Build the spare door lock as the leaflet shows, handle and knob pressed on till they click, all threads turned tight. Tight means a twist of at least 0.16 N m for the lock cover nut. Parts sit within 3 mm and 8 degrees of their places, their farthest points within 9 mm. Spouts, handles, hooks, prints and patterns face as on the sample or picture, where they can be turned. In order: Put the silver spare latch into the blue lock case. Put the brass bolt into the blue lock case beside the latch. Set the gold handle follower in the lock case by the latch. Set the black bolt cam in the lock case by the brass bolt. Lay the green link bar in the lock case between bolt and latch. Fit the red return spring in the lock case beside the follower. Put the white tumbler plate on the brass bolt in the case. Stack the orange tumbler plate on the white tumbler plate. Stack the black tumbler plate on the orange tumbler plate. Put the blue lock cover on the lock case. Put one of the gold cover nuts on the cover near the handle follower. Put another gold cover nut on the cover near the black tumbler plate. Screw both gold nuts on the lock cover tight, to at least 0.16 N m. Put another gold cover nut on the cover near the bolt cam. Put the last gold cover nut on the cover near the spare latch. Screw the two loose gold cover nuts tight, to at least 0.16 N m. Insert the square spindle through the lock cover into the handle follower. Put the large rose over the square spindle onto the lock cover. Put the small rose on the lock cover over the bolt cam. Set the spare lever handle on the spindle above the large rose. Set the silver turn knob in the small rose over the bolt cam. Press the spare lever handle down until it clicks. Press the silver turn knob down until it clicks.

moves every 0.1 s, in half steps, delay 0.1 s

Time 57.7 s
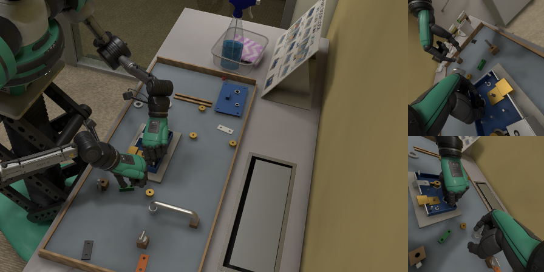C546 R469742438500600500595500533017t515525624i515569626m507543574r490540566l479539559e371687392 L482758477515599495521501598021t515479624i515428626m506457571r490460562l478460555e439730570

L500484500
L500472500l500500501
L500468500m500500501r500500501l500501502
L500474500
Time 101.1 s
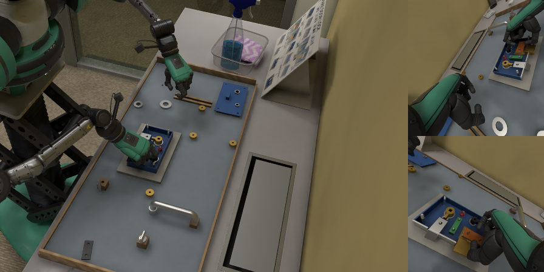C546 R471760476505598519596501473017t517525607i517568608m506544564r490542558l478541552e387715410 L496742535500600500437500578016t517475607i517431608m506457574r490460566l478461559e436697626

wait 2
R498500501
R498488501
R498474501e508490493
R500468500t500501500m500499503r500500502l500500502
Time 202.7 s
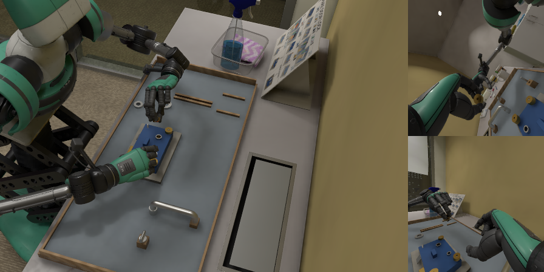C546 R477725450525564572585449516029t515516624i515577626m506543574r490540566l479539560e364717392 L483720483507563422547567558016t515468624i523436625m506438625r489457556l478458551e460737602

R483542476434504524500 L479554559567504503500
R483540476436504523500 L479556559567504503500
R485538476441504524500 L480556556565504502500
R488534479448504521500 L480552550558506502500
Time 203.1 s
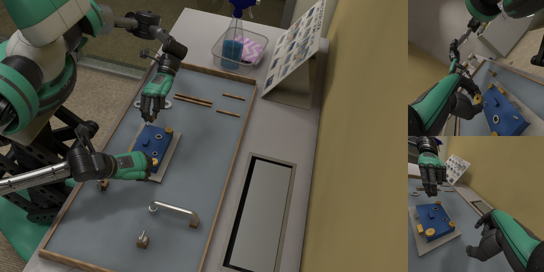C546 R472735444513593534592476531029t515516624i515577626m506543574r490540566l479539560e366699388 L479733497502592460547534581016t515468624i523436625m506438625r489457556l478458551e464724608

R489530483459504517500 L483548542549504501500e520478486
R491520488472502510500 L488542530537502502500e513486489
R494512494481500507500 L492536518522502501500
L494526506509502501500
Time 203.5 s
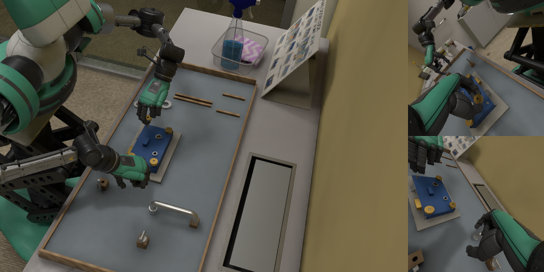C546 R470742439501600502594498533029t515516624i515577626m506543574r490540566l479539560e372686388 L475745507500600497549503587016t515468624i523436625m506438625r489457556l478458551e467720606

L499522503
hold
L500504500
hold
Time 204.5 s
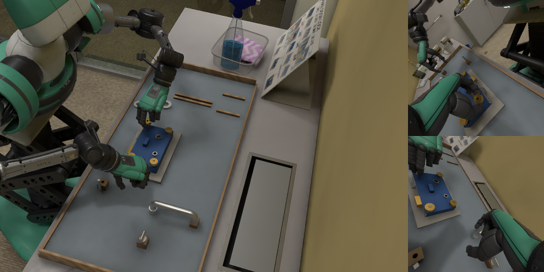C546 R469742439500600500594500533029t515516624i515577626m506543574r490540566l479539560e374683388 L475750508501600499549501587016t514468624i523436625m506438625r489457556l478458551e467721606

L499504498
L500508500
L500510500
L500510500
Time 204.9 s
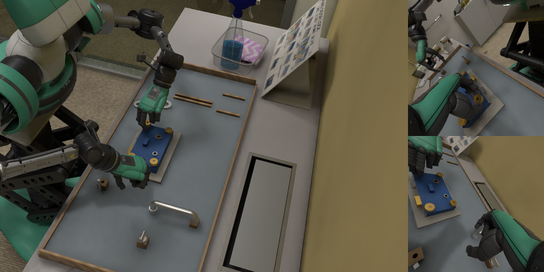C546 R469742439500600500594500533029t515516624i515577626m506543574r490540566l479539560e374683388 L475751508501600499549501587016t514468624i523436625m506438625r489457556l478458551e466721606

L500508500
hold
hold
hold
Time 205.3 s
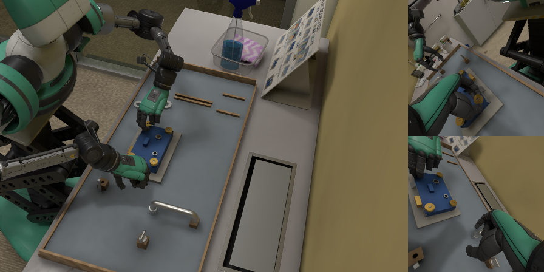C546 R469742439500600500594500533029t515516624i515577626m506543574r490540566l479539560e374683388 L475753508501600499549501587016t514468624i523436625m506438625r489457556l478458551e466722606

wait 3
L500496500
hold
hold
L500496500500520500500
L499496498502540499500
L499500498502560499500
L499500498500574500500t502484495i499509497
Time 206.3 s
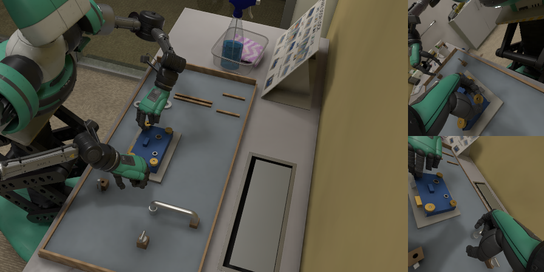C546 R469742439500600500594500533029t515516624i515577626m506543574r490540566l479539560e374683388 L475752508501600499557501582016t514468624i523436625m506438625r489457556l478458551e468723603

L501500497500582500500
L499500498502582499500
L499498498502570499500e527490439
L499498498500554500500e523480458
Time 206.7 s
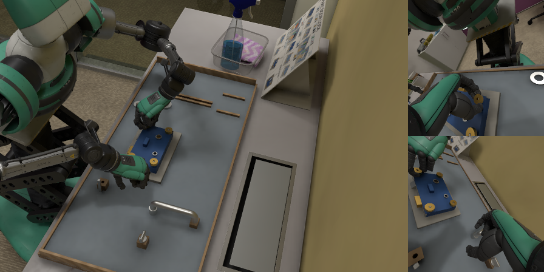C546 R469742439500600500594500533029t515516624i515577626m506543574r490540566l479539560e374683388 L475753507501600499594500535016t514468624i524436625m506438625r489457556l478458551e474724589

L500500500500530500500
hold
hold
hold
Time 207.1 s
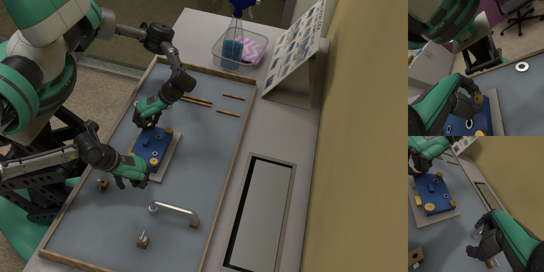C546 R469742439500600500594500533029t515516624i515577626m506543574r490540566l479539560e374683388 L475753507500600499600500510016t514468624i524436625m506438625r489457556l478458551e477721584

hold
hold
L500500500
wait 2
Rt500499500i500501500m500500501
Rt500493501i501509501m499501511
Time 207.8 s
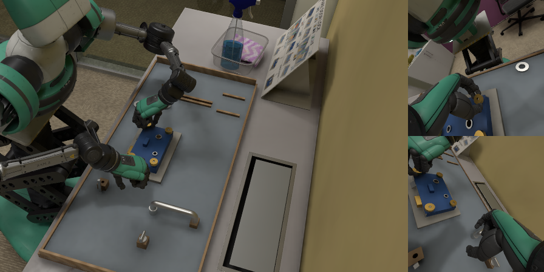C546 R469742439500600500594500533029t515516624i515577626m506543574r490540566l479539560e374683388 L475753507501600499599500510016t514468624i524436625m506438625r489457556l478458551e477721584

Rt500483501i504518501m498515535
Rt500476499i505524499m499537546
Rt500479497i506516498m501557535
Ri505510497m502546515
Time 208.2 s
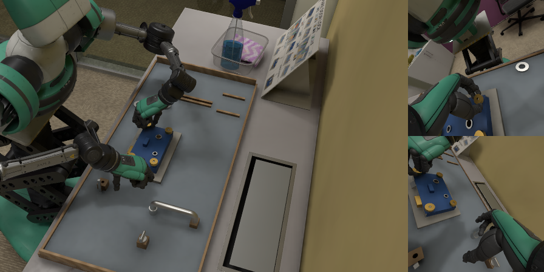C546 R469742439500600500594500533073t515496625i520600626m505568619r490540566l479539560e374683388 L475753507501600499599500510016t514468624i524436625m506438625r489457556l478458551e477721584

Ri503504499m501527502
Rt500498500
hold
hold
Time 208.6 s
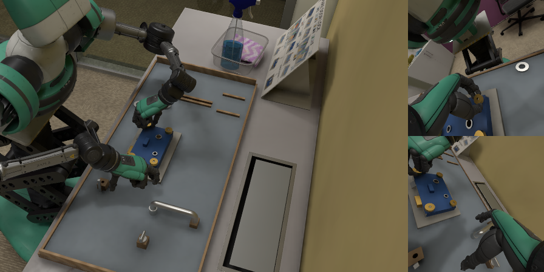C546 R469742439500600500594500533096t515487623i523605625m506606625r490540566l479539560e374683388 L475753507501600499599500510016t514468624i524436625m506438625r489457556l478458551e477721584

hold
R502490506500492500500t500511502i500494501m500495500 Lt501492498i499505499m500504499
R504484511500482500500t500516502i500488501m500489500 L500500500500496500500t501500500i500501500m500501500
R510486522500462500500t500515501i500489500m500488500 L499498503500478500500t500501500i500499500m500499500
R514492533498444501500t500510500i500493499m500488500 L497496503501456497500t500501500i500499500m500498500
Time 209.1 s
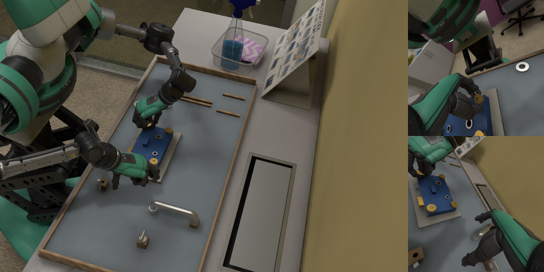C546 R470741440500600500592500539087t515497625i523598627m506600625r490540566l479539560e375681388 L475753507501600499599500511017t515469625i524436625m506438626r489457556l478458551e477721584

R518498538498434501500t500509499i500493499m500488500 L497494503501434497500t499501500i500498500m500497500
R519504540500430500500t500512500i500489500m500488500 L499494503500418500500t500502500i500497500m500497500e473494572
R520506542500428500500t500512500i500489500m500488500 L501496502498410501500t500506500i500495500m500495500r500502504l501502502
R518504543499428498500t500511500i500488500m500488500 L500498500498410501500t500505500i500497500r500501503l500501502
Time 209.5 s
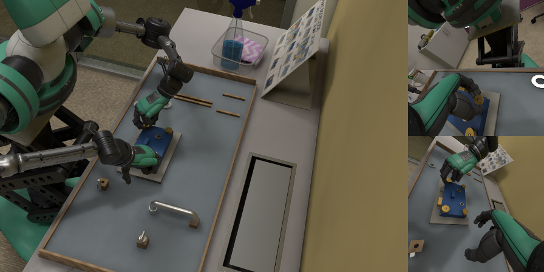C546 R473740448499600499566501575059t515511624i523586625m506584625r490540566l479539560e386673390 L475752508502600501585498553022t514471625i524433625m506435626r489457556l478458551e473721594

R518506543501428497500t500509500i500488500m500489500 L498502501500412500500i500499500r500502507l501502505
R518506543502428499500t500501500i500498500m500498500 L498502501500414500500t501500500l500500504
R518506543500428500500t500508498i500496499m500495498r500500498l500500498 L498504501498424501500r500500504l500501503
R518504543500430500500t500502500i500496500m500498500r500500501l500500499 L498504501498442501500r500500502l500500502
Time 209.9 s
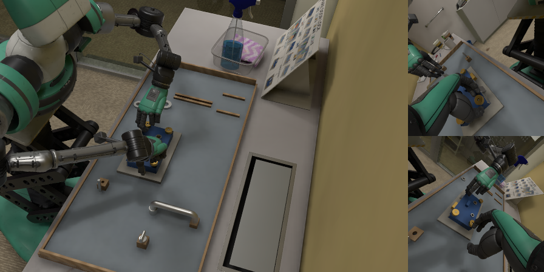C546 R477742457499600500519500598035t515522625i523573626m506572626r490540566l479539560e404673394 L475752508501600501537499593030t514476625i524431625m506431626r490459563l478460556e466719608

R516506539500436500500t500506499i500495499m500496499r500500499 L498502501500466500500r500500502
R514508533500444500500t500499501i500500501m500500501r500500501l500500501 L497500499500488500500l501500502
R511512524500456500500i501500500
R508514516500470500500 L500500500r500500501
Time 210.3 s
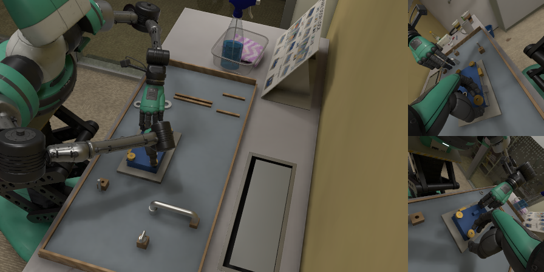C546 R480743465499600500473500596028t515527624i523569625m506569625r490540565l479539559e420674402 L474753508501600500509500600030t515475625i524431625m506431626r490459565l478460558e463718613

R503516509499486498500t500499500i500499500
R501518502
R499514498
R499506498500500500500
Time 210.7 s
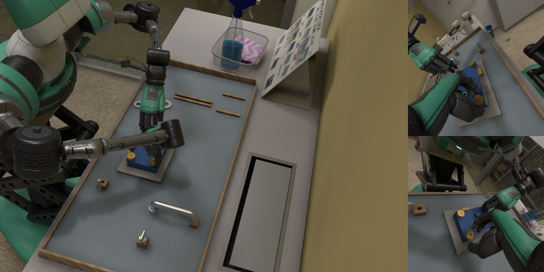C546 R481746468500600500460500592030t515525625i524570626m506570625r490540566l478539559e425676405 L475753508501600500510500600030t515475625i524431625m506431626r490459566l479461559e463718613

hold
hold
R498508507 L500496500
R498518511500498500500 L500494500500498500500
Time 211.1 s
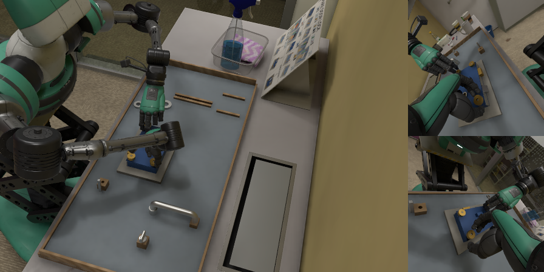C546 R481747467500600500460500591030t515524624i524569626m506570625r490540566l478539559e426677405 L475753508501600500510500600030t515475625i524431625m506431626r490459566l479461559e463718613

R496524512 L500494500
R502522512501498502500 L496494499
R519514517 L475496503
R534506522e530534517 L460498502e495492510
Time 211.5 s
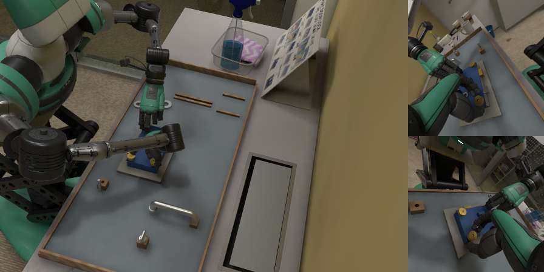C546 R481752470499600500458499591030t515524624i524569626m506570625r490540566l478539559e428678407 L474751508501600500509500600030t515475625i524431625m506431626r490459566l479461559e463718613

R522500526e521538510 L467500491
R498500524e506526500 L490498478
R475498507 L518498479
R457500488 L540500487
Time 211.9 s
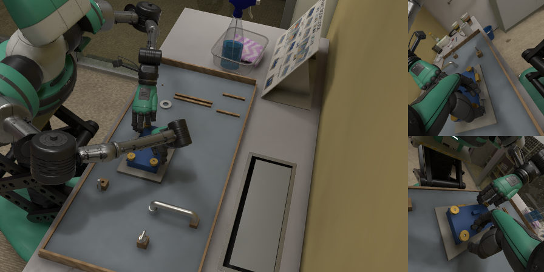C546 R485752475499600500458499591030t515524624i524569626m506570625r490540566l478539559e432684409 L469751506501600500509500600030t515475625i524431625m506431626r490459566l479461559e464718612

R450500480 L553500493
R451500475 L555500499t495498499
R476500462t507507500 L539500520t492493499
R507498455t504506499 L514500544t497495499
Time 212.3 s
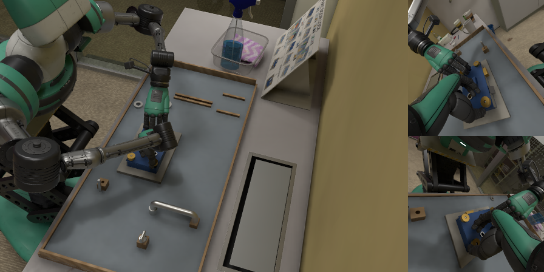C546 R475752470499600500458500591033t514522625i524569626m506570625r490540566l478539559e425683403 L479752505501600500509500600032t515477625i524431625m506431626r490459566l479461559e466719609

R532498476t501502500 L483500540t500499500
R544500505t499500500 L458498520
R554500519m500496499 L443500508
R551500524m499492498 L446500503i500508499
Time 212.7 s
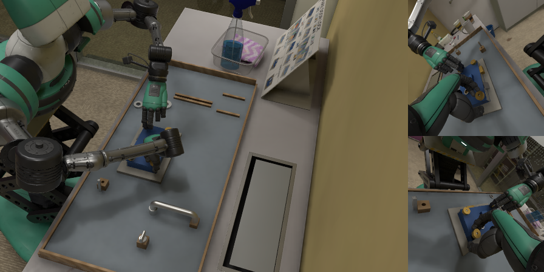C546 R481752467498600501458499591034t516525625i524572626m507575627r490540566l478539559e426684403 L475751511502600500509500600033t514475624i524426626m506428626r490459566l479461559e461716615

R526498537i499494499m500493498 L461502480
R493500545i499492499m500499500 L485500459i500501500m500506498
R467500525 L515500460500500500500i500499500m500502499
R454500496i499500500 L539500479
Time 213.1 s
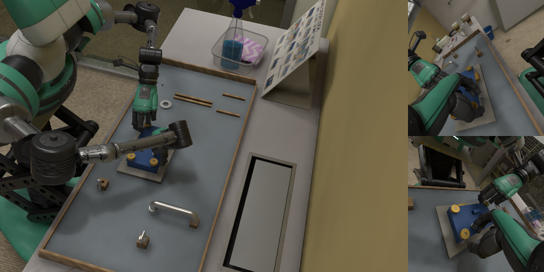C546 R484752475499600500458499591029t515525625i524568625m506568625r490540566l478539559e432684409 L469751506501600500509500600029t515476625i524432625m506431625r490459566l479461559e463718613

R448498481i500501500m500501500 L552500492
R451500475 L555498499m500499500
R476500464t506508499 L540500522t493493499
R509500454 L514500544t497495499e476478541
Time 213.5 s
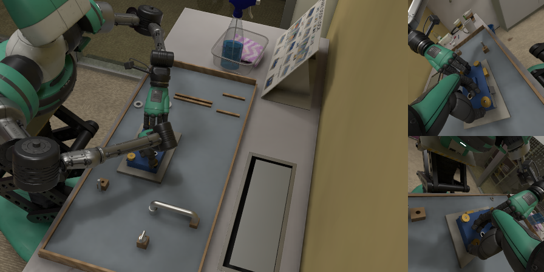C546 R475752470499600500458500591032t514522625i524569625m506569625r490540566l478539559e424683403 L479751505501600500509500600032t515477625i524431625m506431625r490459566l479461559e465719609

R532498476t501501500 L482498538t500499499
R544498505t499499500 L458498520t501500500
R554500519 L443500508
R551500524m499492498 L446502505i500507499
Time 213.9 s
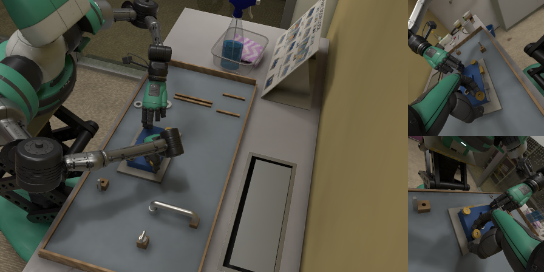C546 R481752467498600501458499591034t515525624i525571626m507576627r490540566l478539559e426684403 L475751511502600500508500600033t514475624i524426626m506429625r490459566l479461559e461716615

R526500537m499493498 L461504480m501504500
R493500545i498492499m500499500 L486504456i500501500m500505500
R467500525i499497499 L515500460i500499500m500502500
R454500496i500500499 L540500481
